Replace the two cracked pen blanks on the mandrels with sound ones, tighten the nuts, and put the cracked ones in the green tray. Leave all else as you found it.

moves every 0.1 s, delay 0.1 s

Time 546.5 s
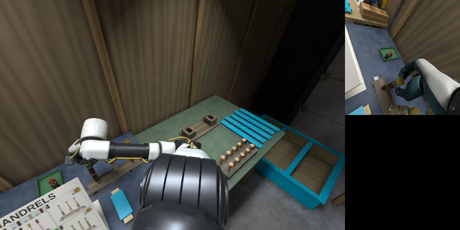C540 R414641336500600500404500529029t514525624i524569626m507569626r490540566l478539559e514615325 E421540

hold
hold
R499500500
R499500501
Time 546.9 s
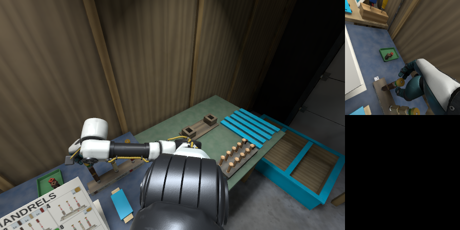C540 R414641336500600500404500530029t514525624i524569626m507569626r490540566l479539559e514615326 E421540

hold
hold
hold
Rt501505500i500494500m500494500
hold
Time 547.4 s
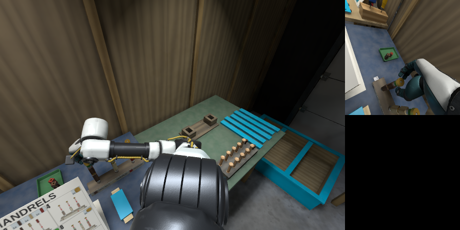C540 R414641336500600500405500530028t514525624i524568626m507568626r490540566l479539559e514615326 E421540

Rt500505500i500494500m500494500
Rt500499500i500494500m500494500
Rt500502499i499497499m500498499
Rt501508498i499496498m499496498r500500499l500501499
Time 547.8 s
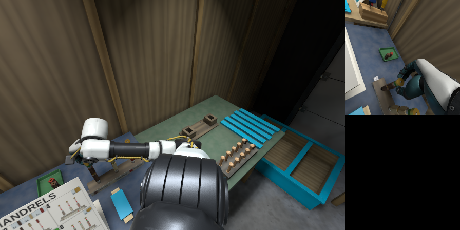C540 R414641337500600500405500530019t515527624i524562626m507562626r490540566l479539559e514615326 E421540

Rt501515496i499494498m499495497r500500497l500500497
Rt501515496i499493498m500494497l501500497
R499498499500507500500t501515496m500493497r500500497l501501497
R499499499500523500500i498492497r500500497l501501497
R499499499500539500500
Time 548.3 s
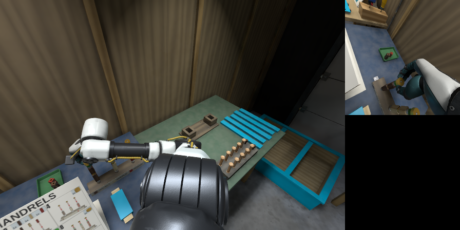C540 R414641337500600500405500532017t515530624i524562626m506562625r490540563l479539556e514616325 E421540

R499498499501549500500m500495498r500500497l500500498
R499498499501554500500
R499499498500558500500t506514496r500501497l500500498
R499499498500559499500
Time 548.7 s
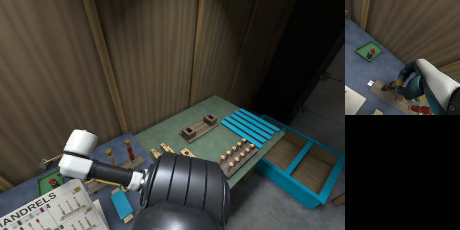C540 R414641337499600500449500586015t509531624i524561625m507560625r490540559l479540553e490634295 E421540

R498498497500544499500t511514496r500501498l500501499
R498498497501522499500
Rt513513497i499492498r500501499l500501499
hold
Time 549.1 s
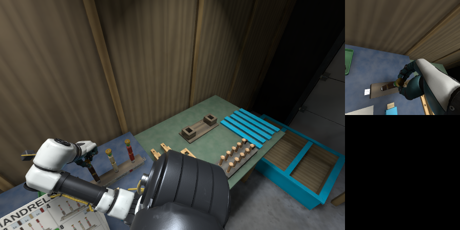C540 R414641337500600500495500600014t508532623i524561625m506560625r490541557l478541552e480634287 E421540

Rt514513497r499501499l500501499
Rt509508498i498494498m500497499r500501499
Rt502502500i499498500m500499500r500499500l500500501
Rt499498500i500501500m500502500r500499501l500499501
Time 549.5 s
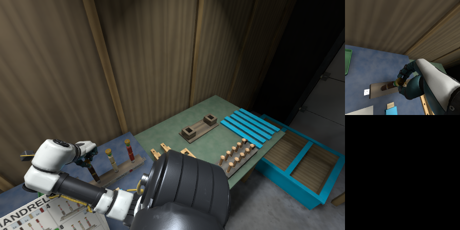C540 R414641336500600500495500600014t508532623i525562626m506560625r490542556l478542551e479634286 E421540

Rt500496500i500503500m500504500
Rt502493500i500507500m500508500r500500501
Rt505480500i499520499m500521499r500499504l501499504
Rt505481501i499519500m500523500l501499503
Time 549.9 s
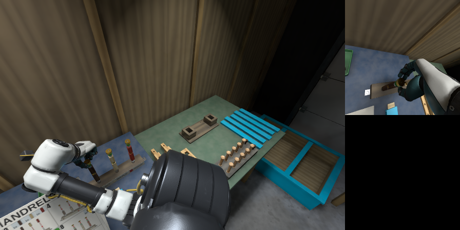C540 R414641336500600500495500600027t509526623i525568626m506567625r490541557l478541552e479634286 E421540

Rt504487501m500514500
Rm500503501r500501504l501498503
Rt502499500r500500504
Rm500499500r500501503
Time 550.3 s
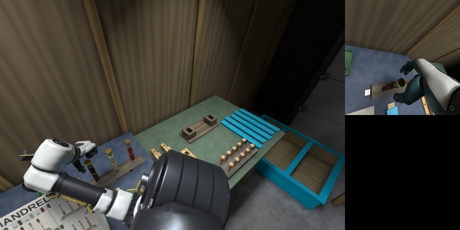C540 R414641337500600500495500600060t514509624i524584626m506585625r490541563l479539556e479634287 E421540

Rr500500502l500500501
R500495499l500500501
R500487499
R498476500500498500500l500501501
R493465504500493500500
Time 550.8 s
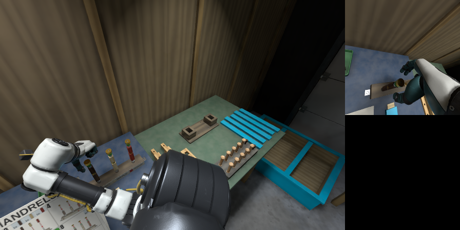C540 R414640337500600500495500600060t515510624i524584626m506584625r490541565l479538558e478633287 E421540

R486458510500488500500l500501501
R479458517500484500500
R475461523500483500500
R481463530500482500500
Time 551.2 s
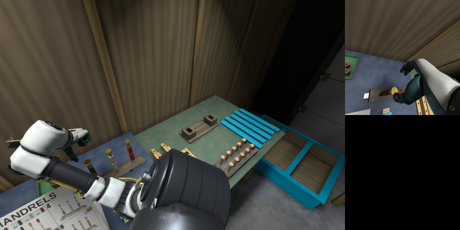C540 R407624342500600500478500598060t515510624i524584626m506584625r490541565l479539559e469625298 E421540

R492465535500482500500
R506467538500482501500
R514471536500483501500
R517477529501487501500
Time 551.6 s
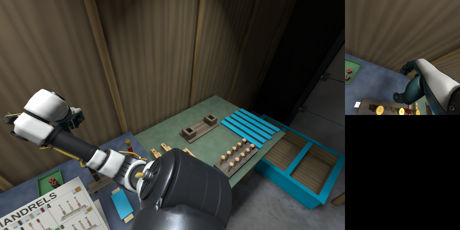C540 R405613354501600500458501591060t515509624i524584626m506584625r490541565l479539559e471617313 E421540

R513484518500492501500
R506492507500496501500
R501496500
hold
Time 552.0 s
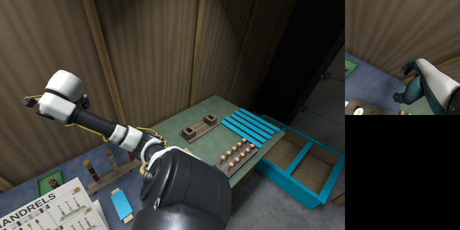C540 R409606363500600500446500584060t515509624i524584626m506584625r490541565l479539559e482609328 E421540

hold
hold
hold
R501498499
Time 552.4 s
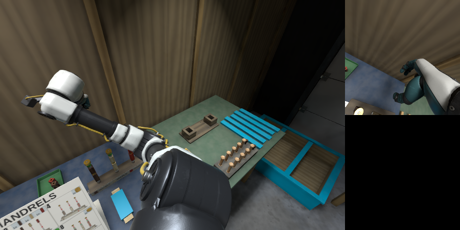C540 R409606363500600500446500584060t515509624i524584626m506584625r490541565l479539559e483609328 E421540

R502497498
hold
hold
hold
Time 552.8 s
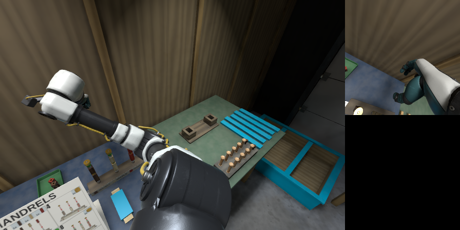C540 R410606363500600500446500584060t515509624i524584626m506584625r490541565l479539559e484609328 E421540

hold
hold
hold
hold
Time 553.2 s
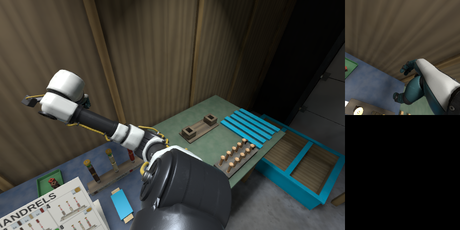C540 R410606363500600500446500584060t515509624i524584626m506584625r490541565l479539559e484609328 E421540

hold
hold
hold
hold
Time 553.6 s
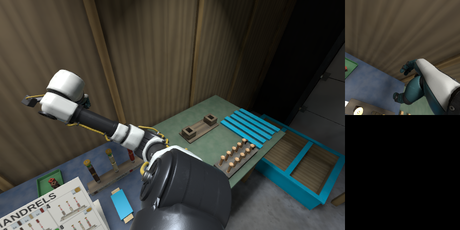C540 R410606363500600500446500584060t515509624i524584626m506584625r490541565l479539559e484609328 E421540

done
